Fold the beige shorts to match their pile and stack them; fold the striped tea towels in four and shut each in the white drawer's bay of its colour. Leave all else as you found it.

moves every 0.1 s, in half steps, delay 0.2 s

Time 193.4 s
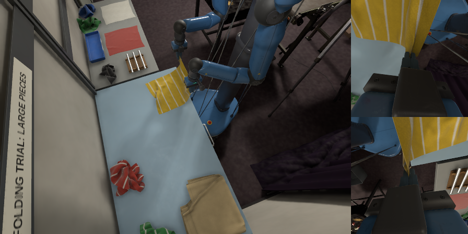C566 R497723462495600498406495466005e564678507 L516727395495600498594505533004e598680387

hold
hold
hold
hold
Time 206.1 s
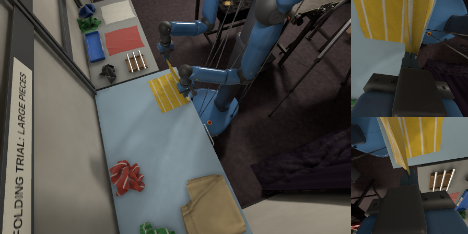C566 R474717451494600498408494461005e542683492 L506731389502600501593498537004e585682390

R452530483503498494500 L473516487502498495500
R456532483503498494500 L474518489503498494500
R458536482502500492500 L475522488503498494500
R459542483502498492500 L475526488501498493500
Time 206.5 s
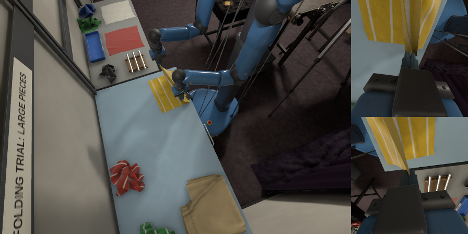C566 R462724446499600500408500460005e530682485 L500735386506600502592494539004e576683389

R463546486502498492500 L476528490502498495500
R466546487503500494500 L479528491502500495500
R470544487502500495500 L484528491503500496500
R476544490502498495500 L485526492
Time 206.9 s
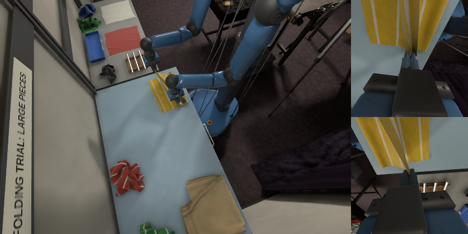C566 R453733442506600503409507460005e520679479 L494740384511599505591488540004e567682389

R480542493503498494500 L487524493
R485538492503500494500 L488522495499500498500
R485534492503500496500 L491522496
R488530495501500497500 L494520497
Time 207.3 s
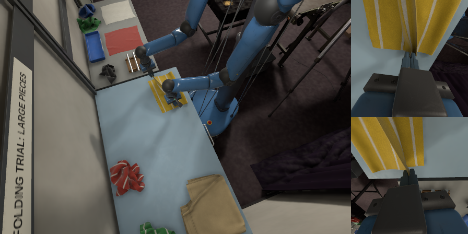C566 R448744440512599506410513459005e511676475 L490747382513599506591486540004e562681388

R494526497502500495500 L496516497
R494520497 L496510497
R495512498 L497508499
R497506499500500500500
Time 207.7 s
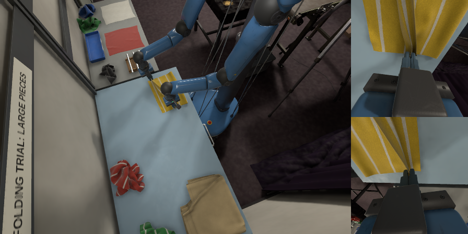C566 R445751439515599507410516460005e504673471 L489751381514599506591485540004e559681387

R500504500 L500502500
hold
hold
hold
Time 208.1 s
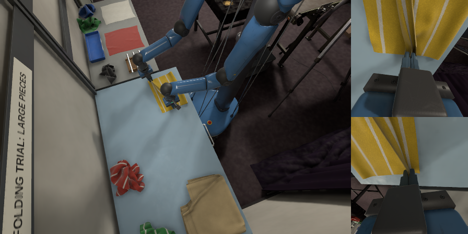C566 R444753438515599507410517460005e503672470 L488752381513599506591485540004e559681387

hold
hold
hold
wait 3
R500498500500500500500
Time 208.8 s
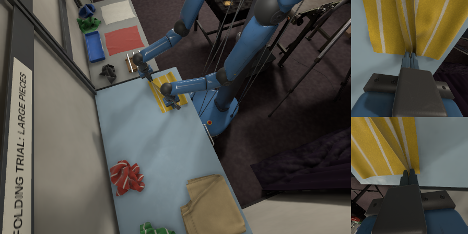C566 R444753438515599507410517460005e503672470 L488752381513599506591485540004e559681387

hold
hold
hold
hold
